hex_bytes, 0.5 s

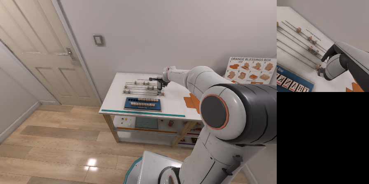R 183 569 605, 1 100 0, 8 0 100, 20, tips 21 37 176, 22 95 178, 9 61 105, -14 57 94, -31 55 85. Base. Camera 633, 0 70 71, 100 0 0

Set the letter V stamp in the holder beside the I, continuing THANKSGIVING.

803803906800800800ECE80382F8018047A9803800800800800800800800800800800800800
